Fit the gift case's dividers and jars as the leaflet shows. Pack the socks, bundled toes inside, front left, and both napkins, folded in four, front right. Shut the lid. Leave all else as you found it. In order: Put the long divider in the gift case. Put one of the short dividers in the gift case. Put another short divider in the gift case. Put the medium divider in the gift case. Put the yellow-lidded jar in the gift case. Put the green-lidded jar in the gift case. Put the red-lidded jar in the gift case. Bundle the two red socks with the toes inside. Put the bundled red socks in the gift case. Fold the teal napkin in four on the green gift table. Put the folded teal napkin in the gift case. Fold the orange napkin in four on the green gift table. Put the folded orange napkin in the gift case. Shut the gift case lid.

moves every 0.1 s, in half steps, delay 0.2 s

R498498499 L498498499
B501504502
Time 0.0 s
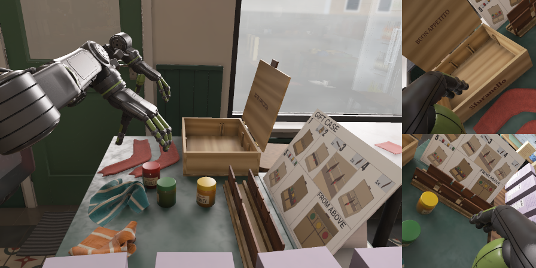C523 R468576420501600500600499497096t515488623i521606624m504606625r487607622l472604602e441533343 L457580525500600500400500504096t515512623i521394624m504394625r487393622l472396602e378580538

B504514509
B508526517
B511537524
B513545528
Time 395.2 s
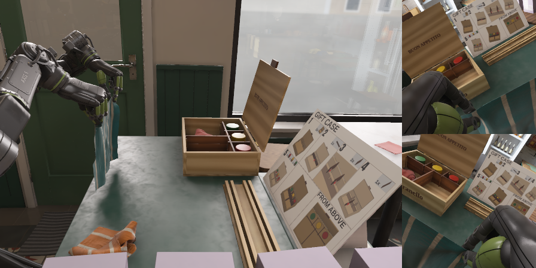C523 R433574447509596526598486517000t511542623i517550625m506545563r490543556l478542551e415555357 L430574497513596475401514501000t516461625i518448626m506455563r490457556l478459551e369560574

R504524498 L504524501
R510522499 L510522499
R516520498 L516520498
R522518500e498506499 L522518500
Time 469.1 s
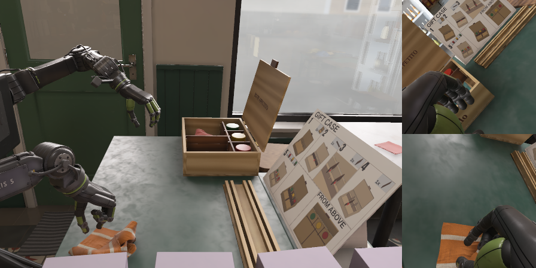C523 R441624399487598488570517569009t515530624i516563625m506544574r490540566l478539560e387570325 L454593491517598495405518526040t515481624i521426625m504426625r488425622l472423609e382552566

R499516502496500502500 L438520474495516490500e477518516
R499516502 L444524476495516490500
R499514502 L452522478495514492500
R499508502 L463516483497510493500
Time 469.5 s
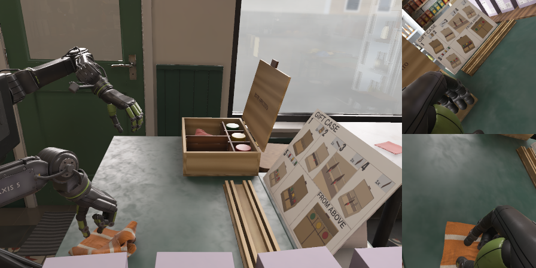C523 R440628400486598486570520568009t515530624i516563625m506544574r490540566l478539560e389571326 L441596485523597490411525537040t515481624i521426625m504426625r488425622l472423609e377555570

R498504499 L476510489498506496500
L486504496498504499500
hold
hold
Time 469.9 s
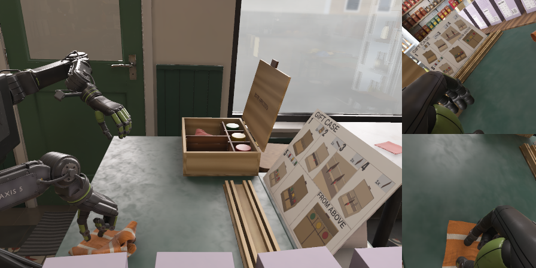C523 R441631400486598486570520568009t515530624i516563625m506544574r490540566l478539560e390572326 L433600481527595486415531543040t515481624i521426625m504426625r488425622l472423609e374559572

hold
Lt500501501i500498501m500501500
Lt500508502i499491502m500509496r500505498l500501500
Lt500515502i497484502m501522480r500520487l503515496
Lt500524500i495476499m502528461r502534464l506534481
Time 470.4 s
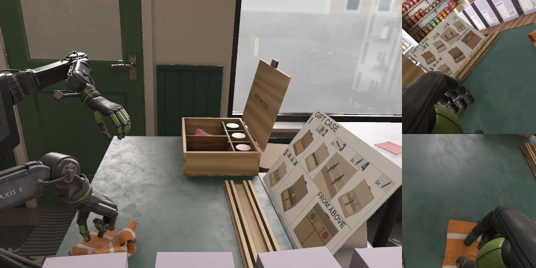C523 R441631400486598486570520568009t515530624i516563625m506544574r490540566l478539560e389572326 L432601481527595485416531544042t515482625i521424626m504427625r488426622l472423609e374559572

Lt501520498i496479496m502518458r502527456l506533463
Lt500515497m501506474r502512466l506518459
Lm500501490r501501484
Lm500500497l500500488
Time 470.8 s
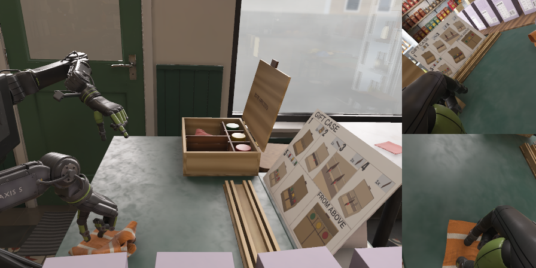C523 R441631400486598486570520568009t515530624i516563625m506544574r490540566l478539560e389572326 L432601481527595485416531544064t516507625i516398625m506456580r490461579l479460580e374559572

Lr500500498
Lr500500498l500499497
R499500502 Lr500499496l500500499
Ll500500499
R497502501
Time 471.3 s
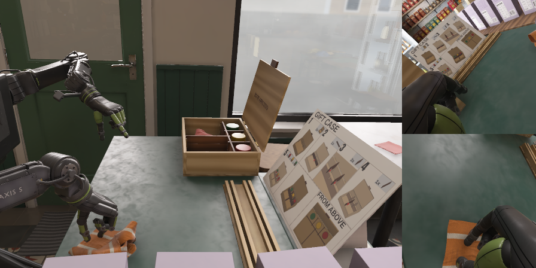C523 R441631400486598486570520568009t515530624i516563625m506544574r490540566l478539560e389572326 L432601481527595485416531544070t515512623i516399625m506456575r490461569l479461560e374559572

hold
R497502501
hold
R498502499
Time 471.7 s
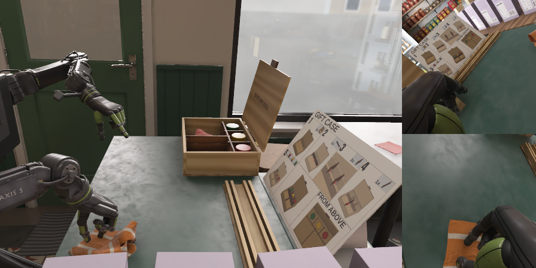C523 R441632400486598486570520568009t515530624i516563625m506544574r490540566l478539560e390572326 L432601481527595485416531544070t515512623i516399625m506456575r490460566l479461560e374559572

hold
R498502499499500502500
hold
Ri499501501
hold
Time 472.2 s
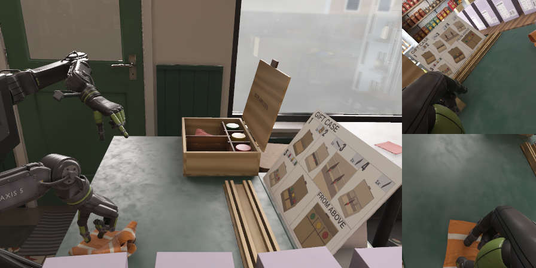C523 R441632400485598486570520568008t515530624i516562625m506544574r490540566l478539560e390572326 L432601481527595485416531544070t515512623i516399625m506456575r490460566l479461560e374559572

Ri499502501
R497502501
R497502505i499503500
R495502511
R492500519
R489500524i499504501
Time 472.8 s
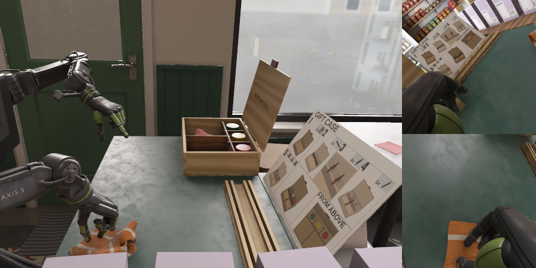C523 R441632401485598486570520568008t515530624i515562625m506544574r490540566l478539560e390572326 L432601481527595485416531544070t515512623i516399625m506456575r490460566l479461560e374559572

R488502526i499504501
R485502523
R481500521
R479500522i499505501
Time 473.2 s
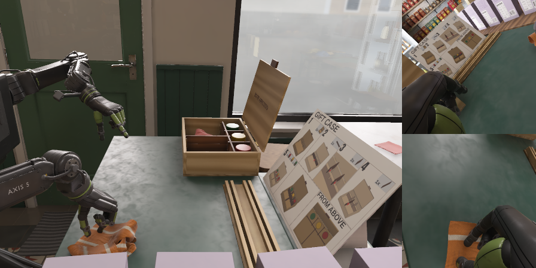C523 R439632406485598486570521568008t515530624i515562625m506544575r490540566l478539560e393572328 L432601481527595485416531544070t515512623i516399625m506456575r490460566l479461560e374559572

R477502521
R473502516
R469502511
R468502508
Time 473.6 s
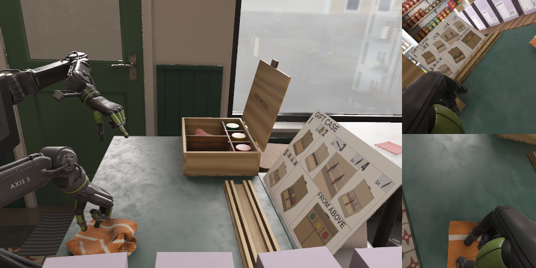C523 R435632410486598486570520568009t515530624i515564626m506544575r490540566l478539560e395573330 L432601481527595485416531544070t515512623i516399625m506456575r490460566l479461560e374559572

R469502504
R470502502
R468502501i500501500
R468502501
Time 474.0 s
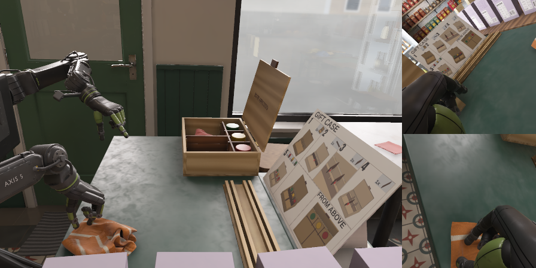C523 R428632412486598486570520568010t515530624i515565626m506544575r490540566l478539560e394573329 L432601481527595485416531544070t515512623i516399625m506456575r490460566l479461560e374559572

R468502501i500500499
R469502499
R471502500i499500500
R476500501i500500501
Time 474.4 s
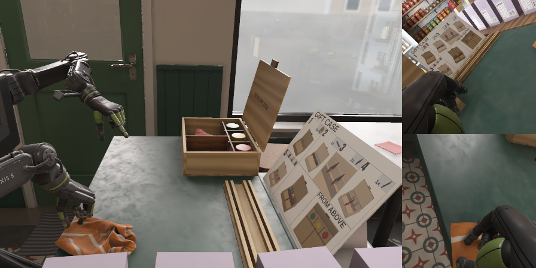C523 R422632412486598486570520568009t515530624i515565625m506544575r490540566l478539560e393573328 L432601481527595485416531544070t515512623i516399625m506456575r490460566l479461560e374559572

R483500501
R490502501
R496502499
hold
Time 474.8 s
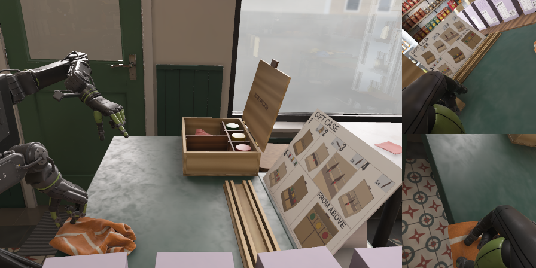C523 R418632412486598486570520568009t515530624i515564626m506544574r490540566l478539560e391574327 L432601481527595485416531544070t515512623i516399625m506456575r490460566l479461560e374559572

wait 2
Ri499500500
R497502498
R494502498
R492502497
R492500497
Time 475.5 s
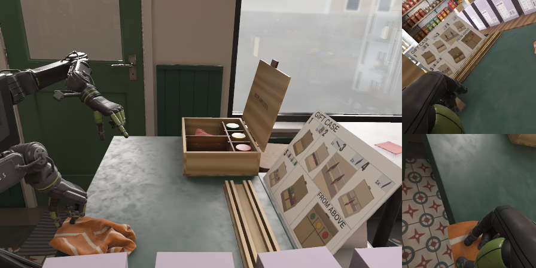C523 R418632412486598486570520568009t515530624i515564626m506544574r490540566l478539560e391574327 L432601481527595485416531544070t515512623i516399625m506456575r490460566l479461560e374559572

hold
hold
hold
hold
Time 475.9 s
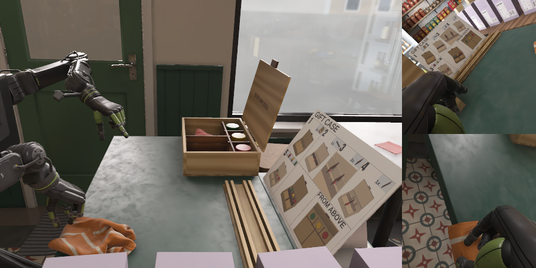C523 R417632412485598486570520568009t515530624i515563626m506544574r490540566l478539560e391574327 L432601481527595485416531544070t515512623i516399625m506456575r490460566l479461560e374559572

Rt500496501i500505500 L499502494t500489501i499511500
R498496499 L499506487497500501500
R498492499t500497500i500506500 L498510477496502499500t500486501i500510500
R500486500i500503500 L497512472494502498500t500488500i500510500
R501482498i499500500 L496516466491502499500t500488500i500512500
R501482498i500499500 L495518463490502501500t500488500i500510500
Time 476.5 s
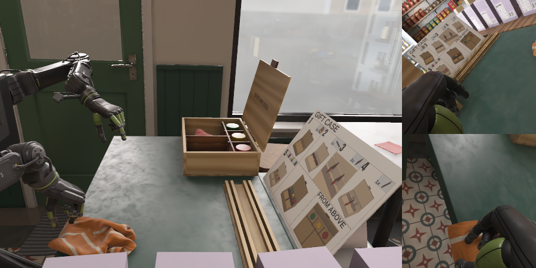C523 R417631412485598486570521568014t515526625i515568625m506544575r490540566l478539560e391573327 L432602478527595483416532544052t515500624i515410625m506456575r490460566l479461560e376560571

R501480498 L493520462490502501500t500489500i500511500
R502478497i500499500 L493520462488502500500t500490500i500505500e527520484
R502478497 L491520463487502498500t500491500i500506500e523522486
R501478496 L491520463489502498500t500501499i500505499m500500499
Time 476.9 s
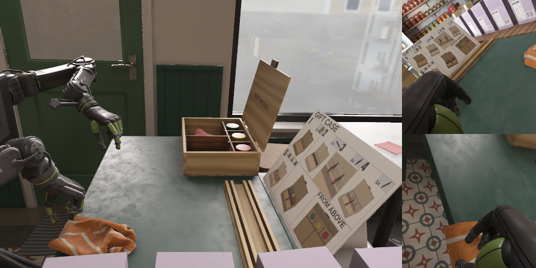C523 R417628411485598486570521568015t515526624i515568625m506544574r490540566l478539560e390572327 L432606470526594477416534543030t515485625i515423626m506456575r490460566l479461560e383564567

R501478496 L490522465488502500500t500495499i501512498m500500498r500500499l500500499
R503476495 L491520466487502498500t500498500i500503500m500501500r499500500l500499500
R506474494502502501500 L490522467487500498500t501491499i501506499m500500499r500500499l500500499
R508472491506504502500 L487524465487500498500t500499500i500499500m500500501r500500501l500500501
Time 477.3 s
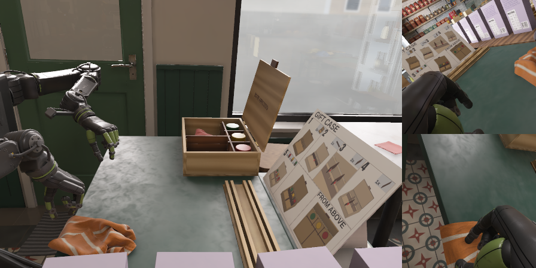C523 R418623410485598486570521568014t515526624i515568625m506544574r490540566l478539560e389570326 L430611461526591468417539541020t515479624i515432625m506456574r490460566l479461559e388570563

R514470485511508505500 L484524466483500496500i499497500
R520470480514512507500 L480524465482500495500i499495501
R524468478518516509500 L477524466483500494500
R526468474522518510500 L477526466483500494500
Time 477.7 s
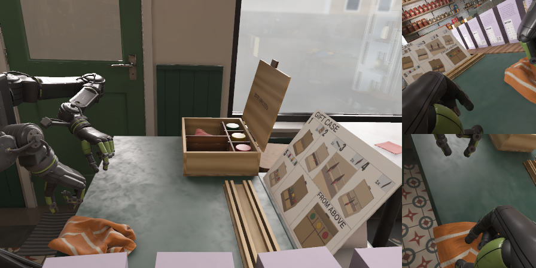C523 R420617408483598491572519567014t515526624i515568625m506544574r490540566l478539560e386569324 L428616453528586458418544536014t515474624i516434625m506457574r490460566l479461560e392580559

R529468474525520509500 L476526468483500494500e496560481
R531470475524520511500 L476524470484500495500
R531470475523520508500 L479522474484500495500
R529474478522520507500 L481522478487500494500
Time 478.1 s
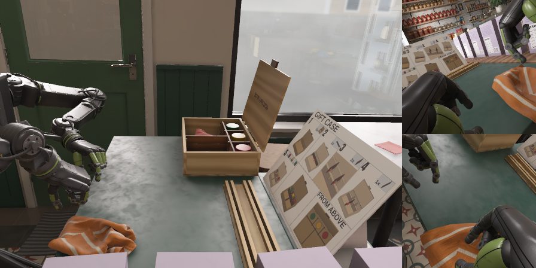C523 R426611404476597509579514559014t515526624i515568625m506544574r490540566l478539560e378569320 L423622445531579447420552530017t515475624i515431625m506456574r490460566l479461560e392594555

R526478481522518507500 L484518480489500495500
R525478483521516504500 L486518481491500496500
R524480485519516503500 L488518482492500497500
R523482486519514503500 L489518483493500496500
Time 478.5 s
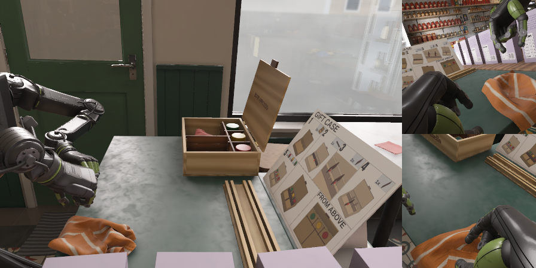C523 R433605399472591530586510549014t515526624i515568625m506544574r490540566l478539560e373569318 L419626439534572439422558524017t515475624i515431625m506456574r490460566l479461560e389605551

R526484486521514504500 L490516486493500496500
R526484486521516504500 L489514488492502497500
R525486488521516501500 L490514489492500497500e493520488
R524486489521516501500 L490514489495500497500
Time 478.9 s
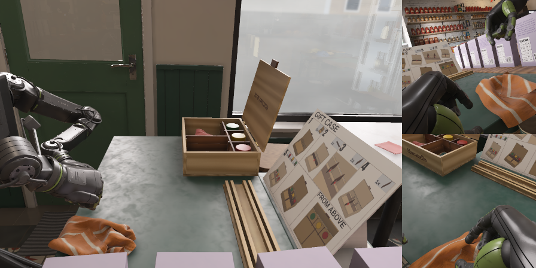C523 R439601396474584547591505541014t515526624i515568625m506544574r490540566l478539560e369570317 L417630435536567435424561521017t515475624i515431625m506456574r490460566l479461560e386613548

R524488489519514500500 L491512492497500498500
R522490493516512501500 L494510494497500498500
R515494495512510500500 L497506498
R508494498507506500500 L498504499
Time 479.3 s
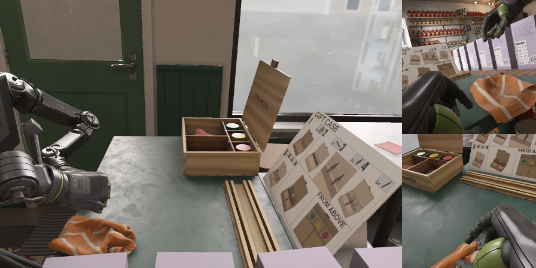C523 R444598394479575563595501530014t515526624i515568625m506544574r490540566l478539560e367570316 L415633432537564433425563518017t515475624i515431625m506456574r490460566l479461560e385617546

R503496499504504501500
hold
hold
Lt500507500i500494500
